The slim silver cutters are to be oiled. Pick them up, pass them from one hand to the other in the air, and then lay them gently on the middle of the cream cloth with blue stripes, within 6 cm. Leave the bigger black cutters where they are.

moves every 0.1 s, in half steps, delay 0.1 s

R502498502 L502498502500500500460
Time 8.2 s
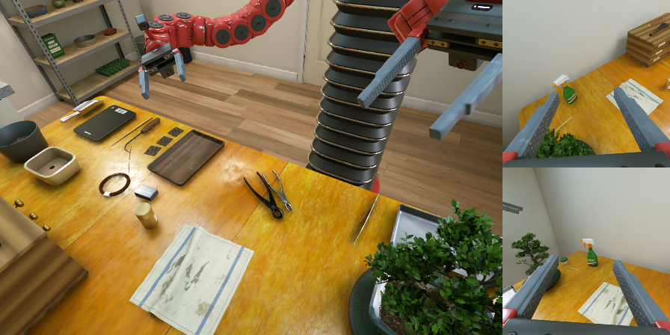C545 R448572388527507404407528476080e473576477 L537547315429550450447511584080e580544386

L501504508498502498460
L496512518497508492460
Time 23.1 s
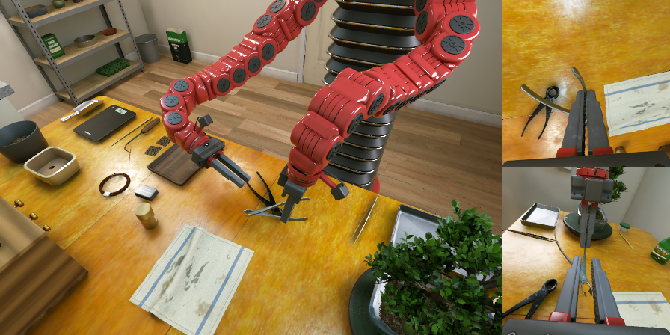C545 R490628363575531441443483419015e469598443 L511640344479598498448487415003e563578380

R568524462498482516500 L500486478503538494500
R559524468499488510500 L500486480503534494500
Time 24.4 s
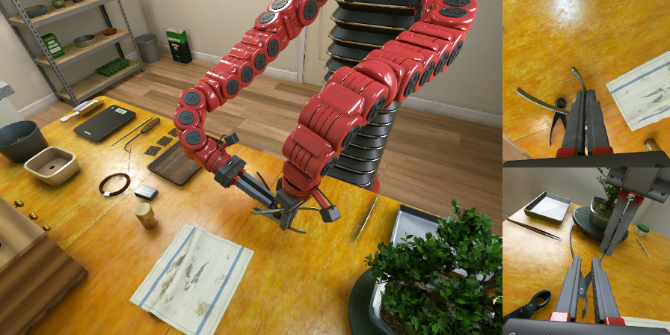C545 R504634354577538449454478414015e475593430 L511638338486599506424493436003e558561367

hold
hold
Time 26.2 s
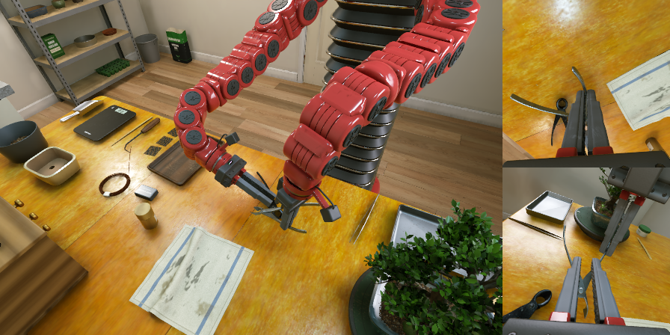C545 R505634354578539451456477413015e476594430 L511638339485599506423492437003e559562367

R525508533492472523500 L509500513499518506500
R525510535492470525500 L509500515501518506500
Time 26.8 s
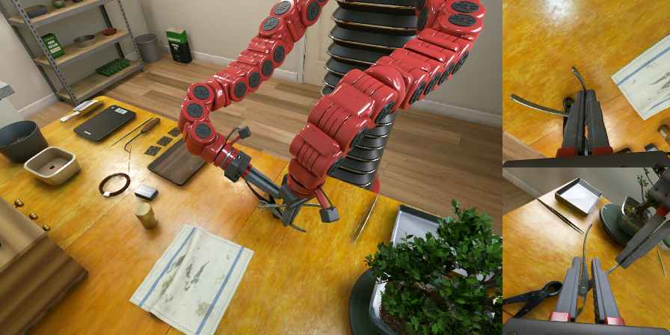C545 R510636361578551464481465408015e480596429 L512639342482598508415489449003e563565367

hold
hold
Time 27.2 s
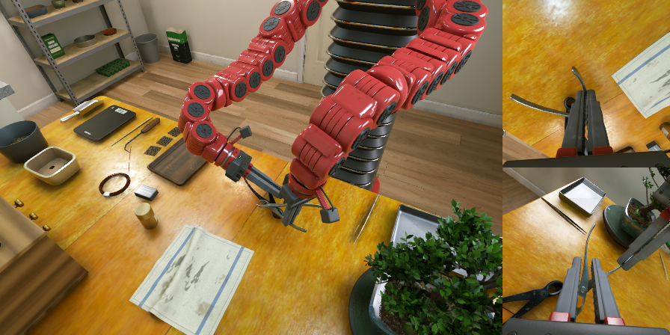C545 R510637362578552466484464408015e480595429 L513639342482598508414488450003e564565367

hold
R504494502
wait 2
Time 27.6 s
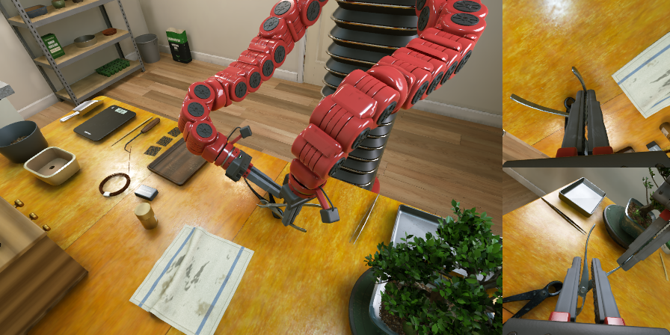C545 R511636362578552466484464408015e480595429 L513639342482598508414488450003e564565367

hold
R512504499
R523512494500498498500
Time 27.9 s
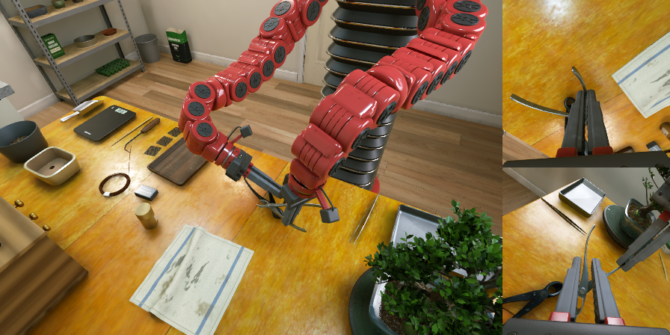C545 R511636362578552466484464408015e480596429 L513639342482598508414488450003e564565367

R537522488500498496500
R546528482
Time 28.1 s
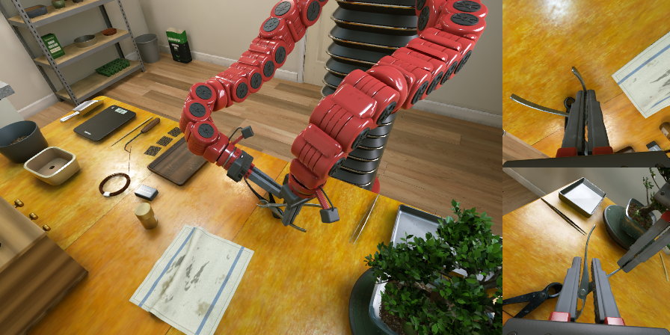C545 R512637362579552466484464408015e481596429 L513639342482598508414488450003e564565367

R544526482500500498500
R538520486
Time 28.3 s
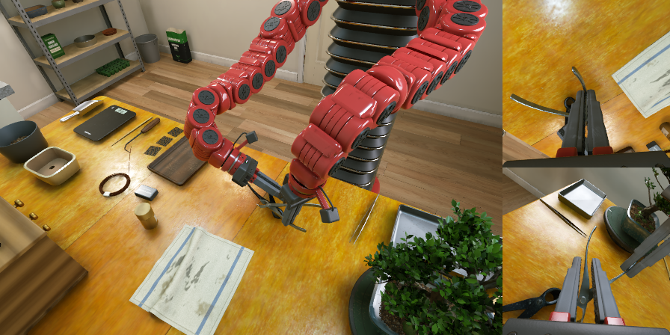C545 R516640360580551467484465408015e483597427 L513639342482598508414488450003e564565367

R529512491
R523510494
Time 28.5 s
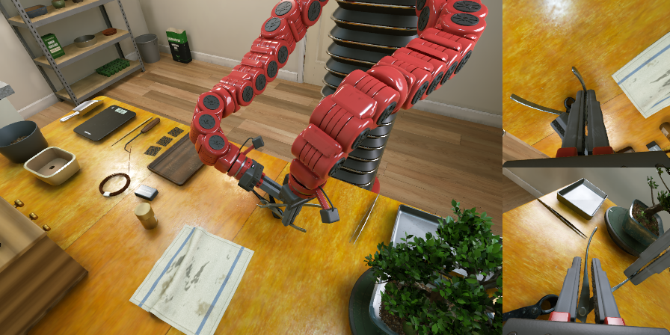C545 R519642358580550467484465408015e485598425 L513639342482598509414488450003e564565367

hold
hold
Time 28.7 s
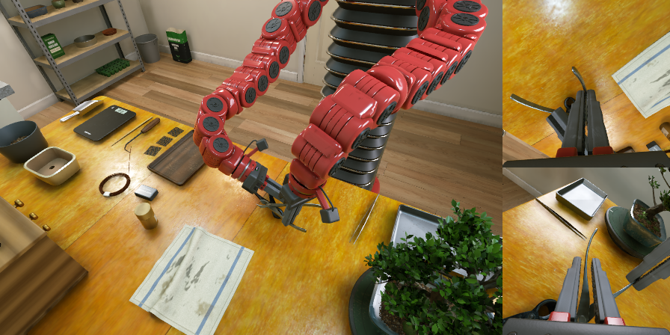C545 R521643357580550467484465408015e487599425 L513639342482598508414488450003e564565367

R502498502
R502498502500500500486
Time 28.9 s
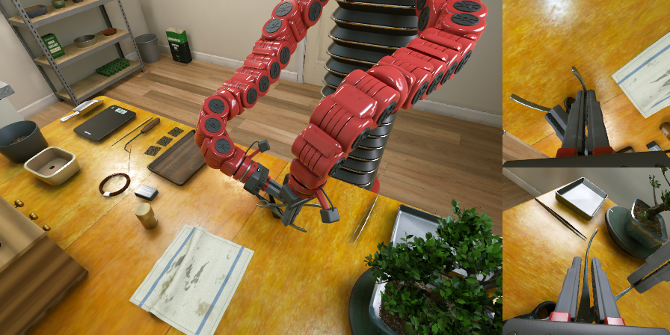C545 R522644357580550467484465408015e487599425 L513639342482598508414488450003e564565367

hold
hold
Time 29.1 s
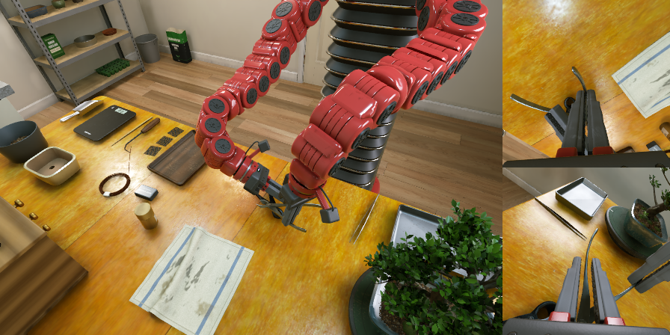C545 R522644357580550467484465408015e487599425 L513639342482598508414488450003e564565367

hold
hold
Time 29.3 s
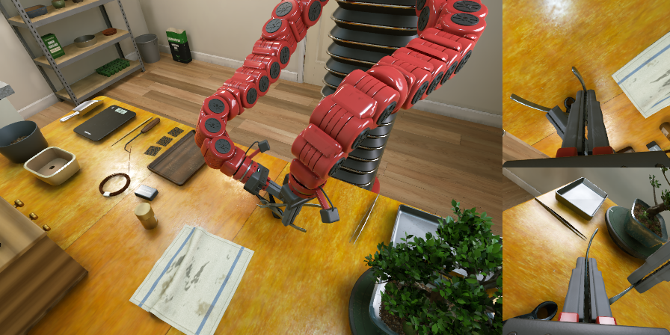C545 R522644357580550467484465408004e487599425 L513639342482598508414488450003e564565367

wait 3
L502498502498500500510
hold
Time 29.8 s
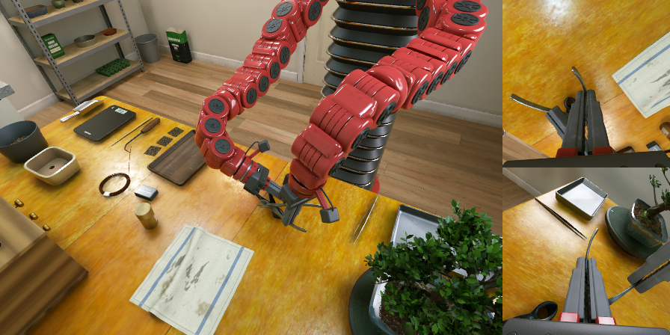C545 R522644357580550467484465408003e487599425 L513639342482598508414488450003e564565367

hold
hold
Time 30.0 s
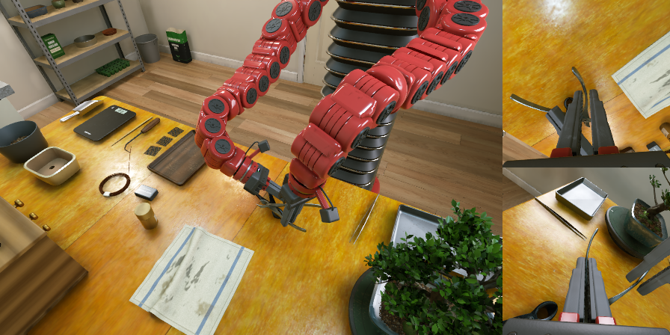C545 R522644357580550467484465408003e487599425 L513639342482598508414488450013e564565368

L504488502
L506474503
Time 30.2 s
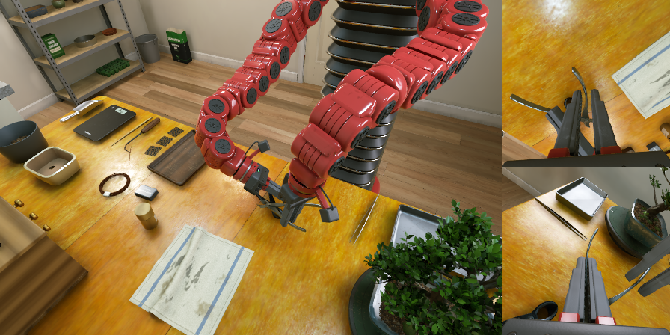C545 R522644357580550467484465408003e487599425 L513639342482598508414488450013e564565368

L508448503
L512422503e511436491
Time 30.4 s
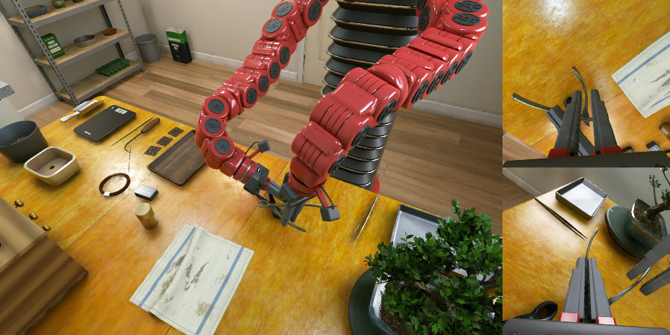C545 R522644357580550467484465408003e487599425 L513637342482598508414488450013e564565368

R498494498500504500500e498500498 L514402501e513420487
R489490493502510498500e498504502 L516394502e513410487
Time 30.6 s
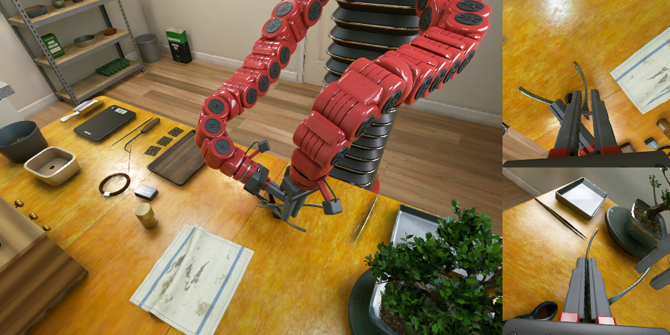C545 R522644357580550467484465408003e487599425 L513632342482598508414488450013e565561368

R477486484504518498500 L516406506502500500540e511432491
R466476473506526497500 L512422503502500500540
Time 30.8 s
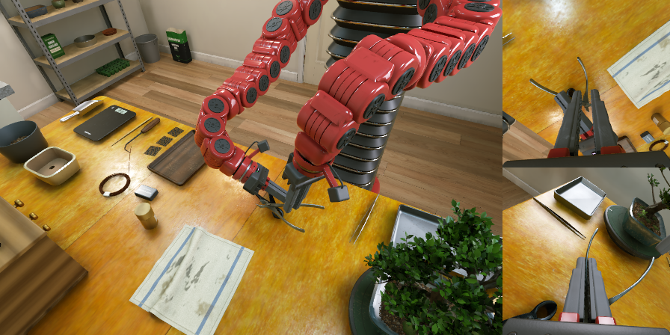C545 R521644357579550465481466408003e487599425 L515623342482598507414488450013e567553367

R455474466507534495500 L510450505502500498540
R447472463509540495500 L506474503502500498540
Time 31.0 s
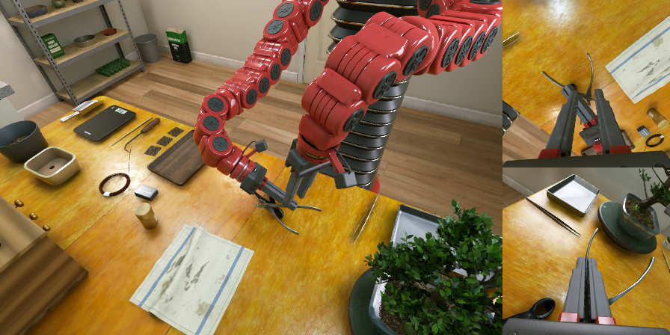C545 R518642354577550461475468409003e487600426 L516615342482598508414488450031e569548366

R442470460509544495500 L502488502500500500535
R440468458511544495500
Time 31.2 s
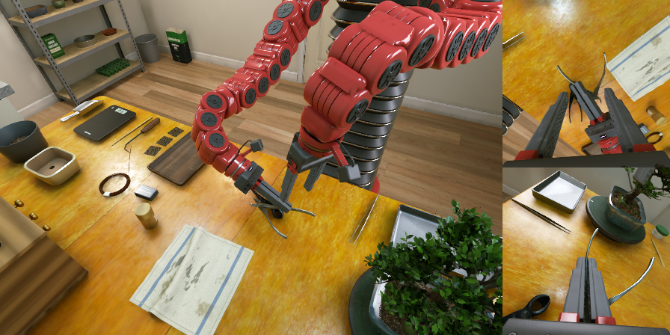C545 R514640351573550454464471411003e486600427 L516612342482598508414488450060e569547366

R440468456511544495500
R444470458511544493500
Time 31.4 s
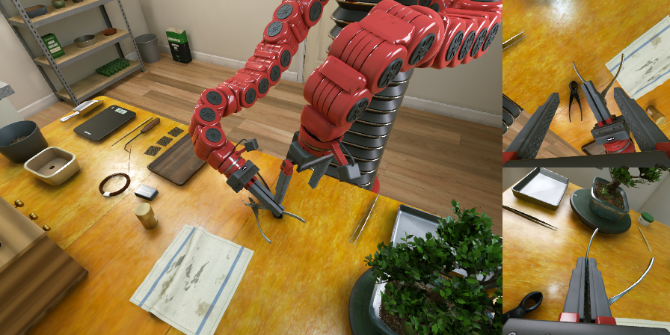C545 R508637347567551446452474416003e486600428 L516612342482598508414488450080e569547366

R442470458509546495500
R440470460509546495500
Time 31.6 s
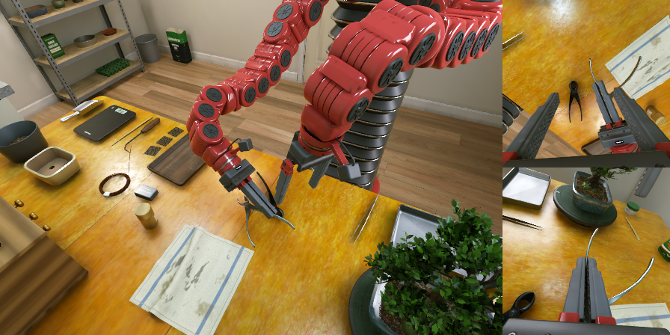C545 R503635344561552440441478422003e486600429 L516612342482598508414488450080e569547366

R439472462511544495500
R439472462511544495500
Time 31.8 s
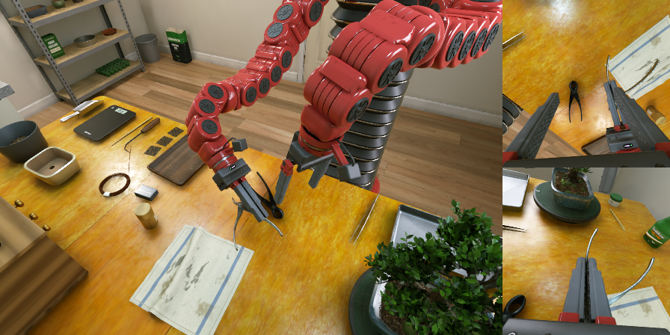C545 R498633340553552433430481431003e487600429 L516612342482598508414488450080e569547366

R440470460511544495500
R440470460509544495500
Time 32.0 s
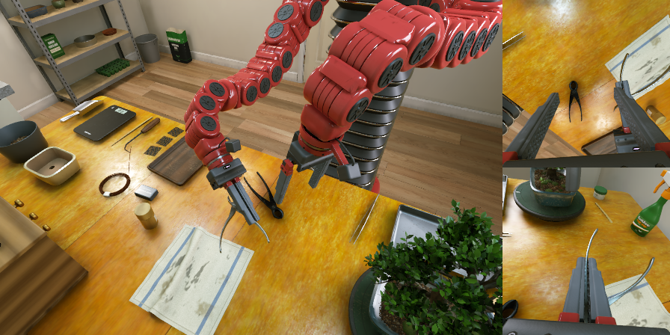C545 R492631336545554429422485440003e487599428 L516612342482598508414488450080e569547366

R439470462509544495500
R437470462511544495500
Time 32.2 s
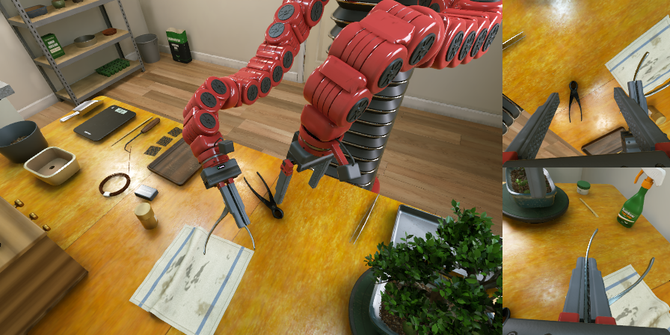C545 R487628333536556425414489450003e488597427 L516612342482598508414488450080e569547366

R441470464511544495500
R439470464511544495500
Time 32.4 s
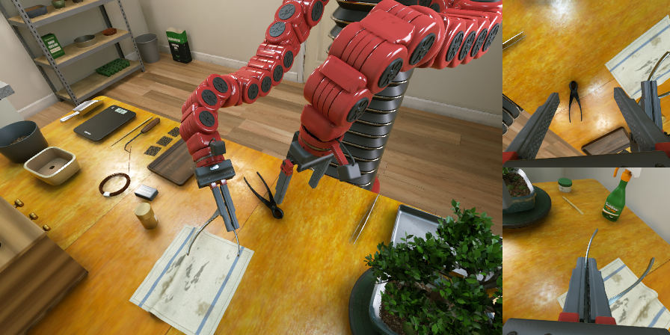C545 R481626329527557423408492462003e488595425 L516612342482598508414488450080e569547366

R439468464510546497500
R439470464510546497500
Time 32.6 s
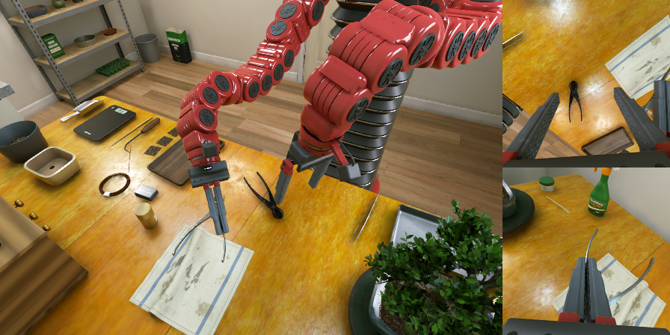C545 R476624326518559422404495474003e489592422 L516612342482598508414488450080e569547366

R441472466510544497500
R443472468510540497500
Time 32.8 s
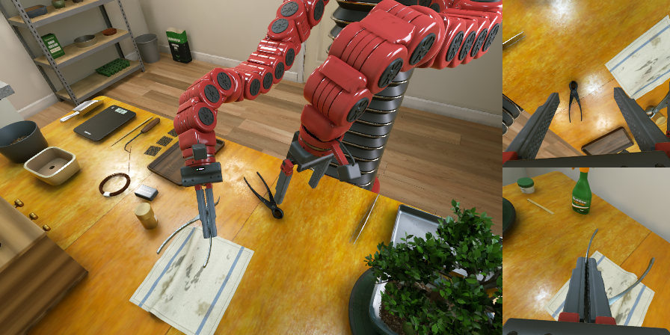C545 R470621323508562422401497487003e490588419 L516612342482598508414488450080e569547366

R450476475508536497500
R464480480508528497500
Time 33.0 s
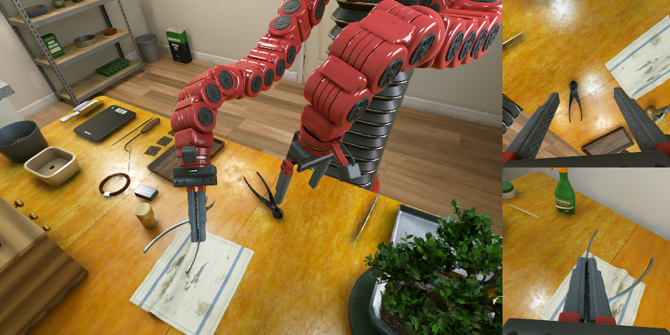C545 R465619320500564423400499499003e490583415 L516612342482598508414488450080e569547366

R477484488504520498500
hold
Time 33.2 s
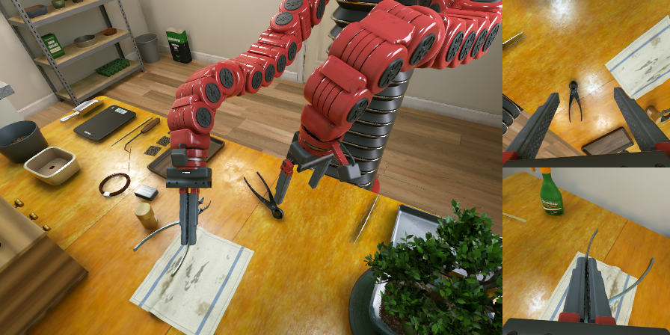C545 R461618318493566425400500509003e491579412 L516612342482598508414488450080e569547366

R496496502
hold
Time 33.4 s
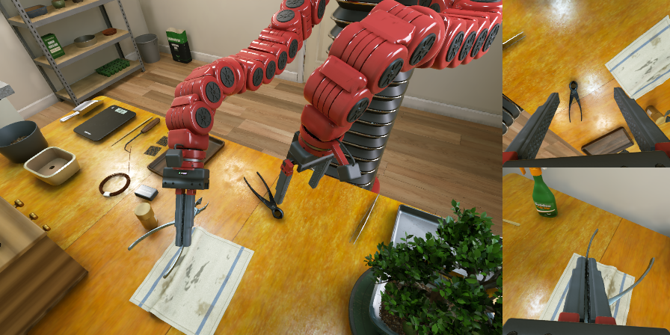C545 R459617317490567426401500513003e491577411 L516612342482598508414488450080e569547366

hold
hold
hold
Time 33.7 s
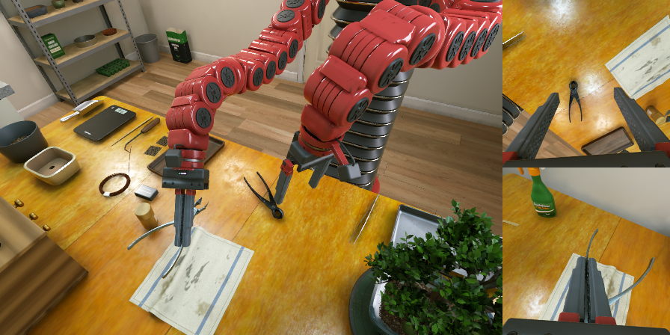C545 R459617317490567426401500513003e491577411 L516612342482598508414488450080e569547366

hold
R502496502 L500496502
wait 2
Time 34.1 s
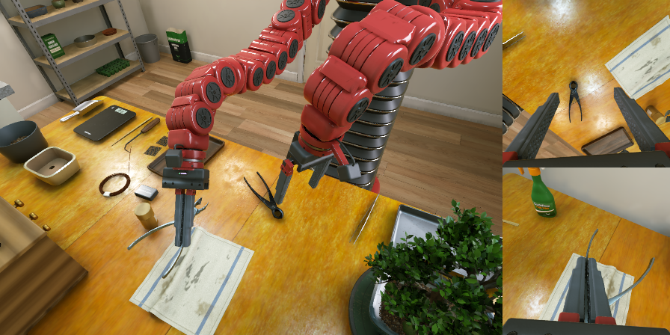C545 R459617317490567426401500513003e491577411 L516612342482598508414488450080e569547366

hold
L502500502
R502504502e497500494 L502504502e494504497
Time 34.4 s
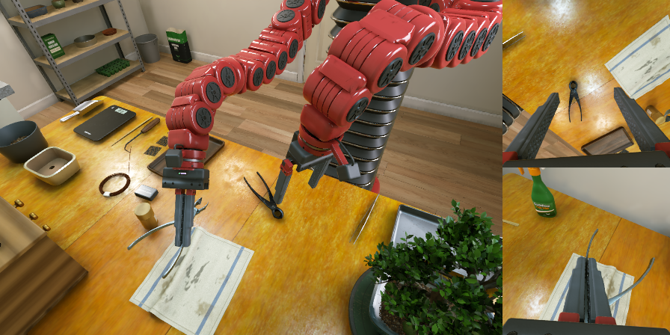C545 R459617317490567426401500513003e491577411 L516612342482598508414488450080e569546366

R502514502e496510496 L502516502e494516495
R502530502e496524496 L502530502e494530497
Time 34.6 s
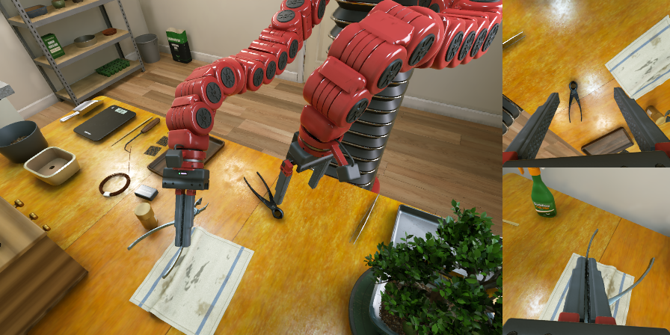C545 R459618317490567426401500513003e491577411 L516613342482598508414488450080e569547366

R500544502e496534496 L502546502e494542497
R500550502e496538496 L502550502e494546497
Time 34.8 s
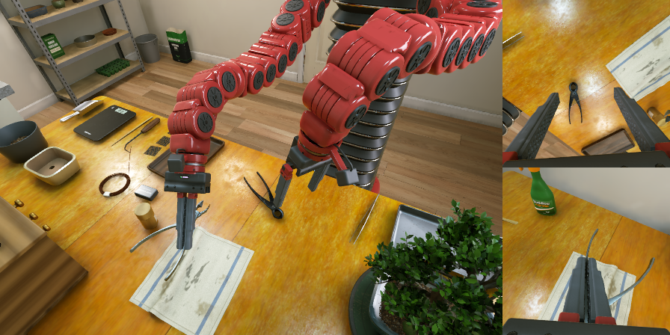C545 R459621317490567426401500513003e491579411 L516616342482598508414488450080e569549366

R500544502e498536496 L502544502500500500500e494542497
R502536502e498534496 L502538502e494538497
